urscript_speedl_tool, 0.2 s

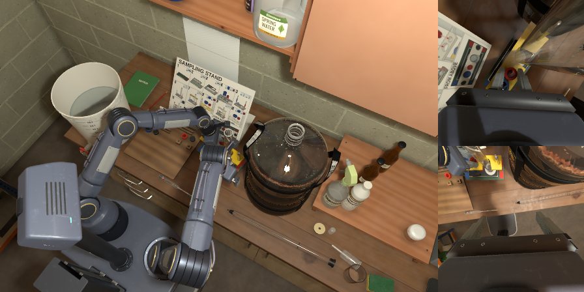R -12 1086 453, 10 98 14, 83 0 -56, 109. L -26 1319 704, 34 94 -5, -15 0 -99, 28. Base. Camera 1448, -2 89 46, 100 2 0

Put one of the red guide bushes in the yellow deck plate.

speedl(in_tool([0.000, 0.000, 0.000, 0.00, 0.00, 0.00]), a=5) # right
rq_move(2) # right
speedl(in_tool([-0.011, -0.001, 0.034, 0.00, 0.00, 0.00]), a=5) # left
rq_move(255) # left
set_base([0.000, 0.000, 0.00])
